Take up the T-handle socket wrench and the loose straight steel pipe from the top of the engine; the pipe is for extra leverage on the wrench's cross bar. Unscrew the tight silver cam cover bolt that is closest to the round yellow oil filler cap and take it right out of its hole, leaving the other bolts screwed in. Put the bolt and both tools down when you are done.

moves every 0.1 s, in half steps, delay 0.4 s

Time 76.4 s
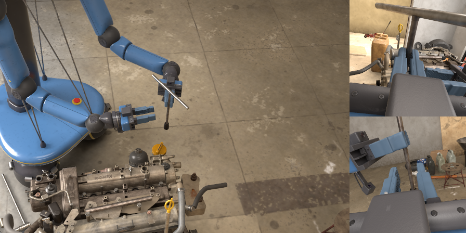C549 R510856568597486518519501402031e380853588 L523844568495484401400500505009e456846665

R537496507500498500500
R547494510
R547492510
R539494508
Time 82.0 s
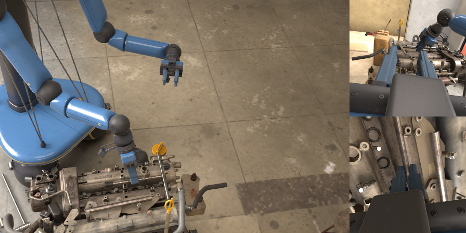C549 R494882501525586455516451414009e411836567 L524848602494484402400500506036e450850678

R499506502
R499502502
hold
hold
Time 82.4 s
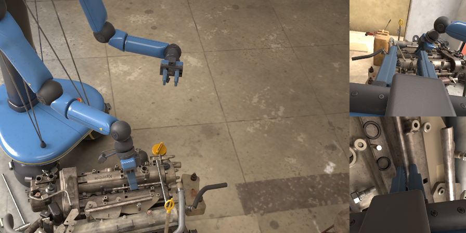C549 R494889500524586455516450415009e410836567 L524848602494484402400500506036e450850678

R499502502500500500521
hold
hold
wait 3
R500494500
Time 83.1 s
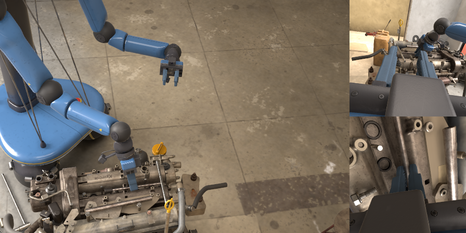C549 R494889500525586454516450415010e410836567 L524848602494484402400500506036e450850678

R498486506
R492474514
R486462519
R474454516500500497500
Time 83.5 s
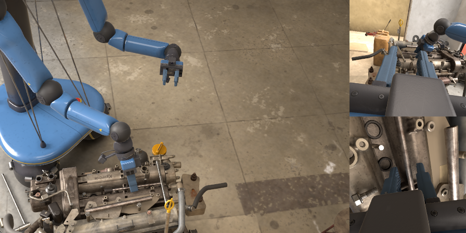C549 R494890500525586455516450415030e410836567 L524848602494484402400500506036e450850678

R459448505496502492500
R441446492492502487500
R428446480489500485500
R422446475487500483500
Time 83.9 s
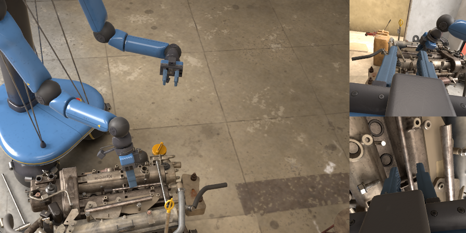C549 R492883504525585454516450415030e406839570 L524848602494484402400500506036e450850678

R424448475487500483500
R435456478491500486500
R455470484493500490500
R474484491
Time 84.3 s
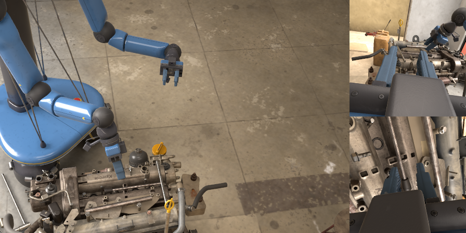C549 R478871501533579449510443418030e392847575 L524848602494484402400500506036e450850678

R490494497498500499500
hold
hold
hold
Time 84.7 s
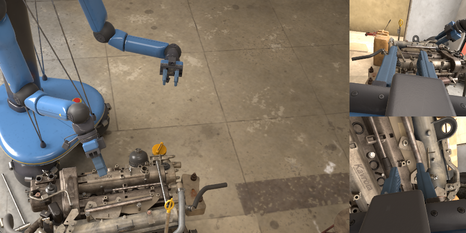C549 R465863497541572444505437422030e384850577 L524848602494484402400500506036e450850678

hold
R501500498
hold
hold
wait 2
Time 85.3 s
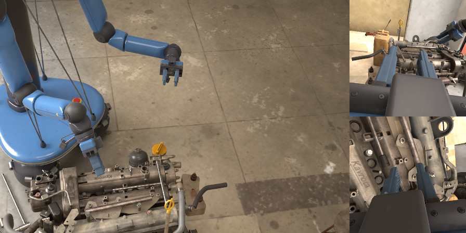C549 R465862497541572444504437423030e384850577 L524848602494484402400500506036e450850678

hold
hold
hold
hold
